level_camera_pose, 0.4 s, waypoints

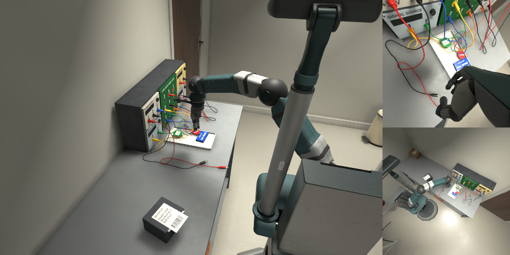R 22 687 923, 4 77 -64, 4 64 77, 11, tips 17 28 107, 18 66 108, 6 43 75. Base. Camera 857, 0 58 81, 100 0 0
R506672481504577436504564577011t500500500i500500500m500500500 B500500500

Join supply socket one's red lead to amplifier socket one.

R510677478543565437473576559011
